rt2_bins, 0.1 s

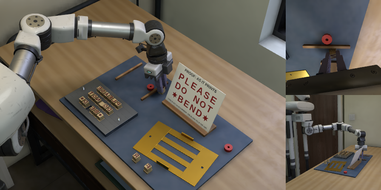R 811 -92 36, 1 -18 -98, 100 6 0, 16. Base. Camera -46 -636 1036, 56 41 -72, 59 -81 0

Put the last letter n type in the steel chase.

0 128 130 136 128 128 128 255 128 128 128
